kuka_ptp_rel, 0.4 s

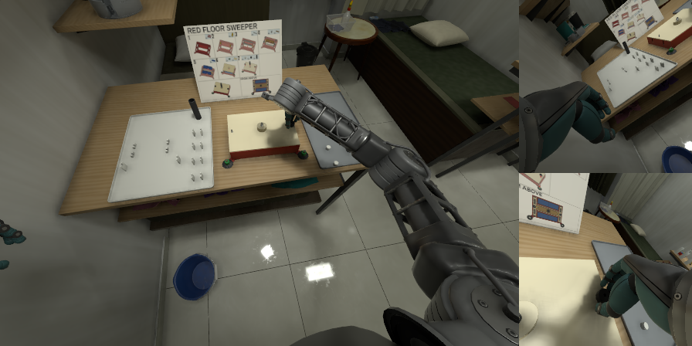R joints 58 42 -51 85 27 -101 83, 642 -367 920, 0 0 -100, 51 -86 0, 33, tips 15 23 124, 24 70 125, 6 71 125, -10 40 66. L joints 15 60 19 121 74 -97 6, 450 408 1081, 1 1 -100, -95 30 -1, 28, tips 15 -25 125, 24 -69 126, 7 -69 126, -10 -40 66. Torso joints 300. Base. Head -25 61. Camera 219 -27 1446, 44 -20 -88, -42 -91 0

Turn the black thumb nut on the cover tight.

R: PTP_REL {A1 -4.09, A2 12.06, A3 2.40, A4 4.69, A5 21.80, A6 29.02, A7 -44.00}
R: GRIP(33.1)
L: PTP_REL {A1 0.02, A2 0.03, A3 -0.04, A4 -0.18, A5 -0.05, A6 0.09, A7 -0.18}
L: GRIP(28.6)
